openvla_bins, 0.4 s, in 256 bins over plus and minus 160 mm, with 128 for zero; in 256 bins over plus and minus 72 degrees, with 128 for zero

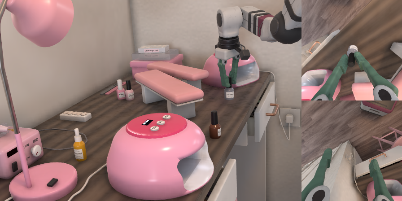R 668 -179 1377, 10 94 31, -94 20 -29, 100. L 259 -64 1237, 10 90 43, -76 35 -55, 16. Camera 440, -10 -94 -31

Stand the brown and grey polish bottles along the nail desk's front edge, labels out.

128 128 128 128 128 128 255 128 121 125 128 128 128 22
